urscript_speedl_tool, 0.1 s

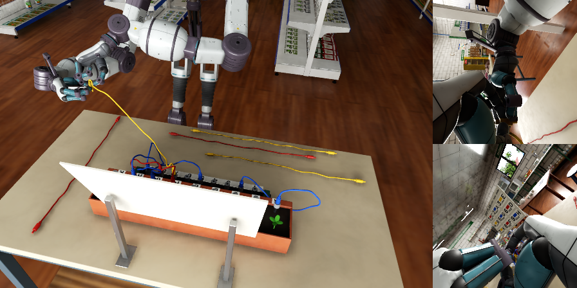R -439 629 1000, 100 -1 5, 5 0 -100, 1, tips 23 42 133, 30 71 136, 9 56 79. L -450 615 994, 5 63 -77, 100 -1 5, 0, tips 23 -41 133, 28 -67 136, 9 -55 79. Base. Camera 861, 3 66 75, 100 -4 0

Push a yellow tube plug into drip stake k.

speedl(in_tool([0.000, 0.000, 0.000, 0.00, 0.00, 0.00]), a=5) # right
rq_move(240) # right
set_thumb([0.002, -0.045, 0.006]) # right
set_index([-0.005, 0.048, -0.005]) # right
set_middle([0.000, -0.005, 0.026]) # right
speedl(in_tool([0.000, 0.000, 0.000, 0.00, 0.00, 0.00]), a=5) # left
rq_move(255) # left
set_thumb([0.000, 0.000, 0.000]) # left
set_index([0.000, 0.000, 0.000]) # left
set_middle([0.000, 0.000, 0.000]) # left
set_base([0.000, 0.000, 0.00])
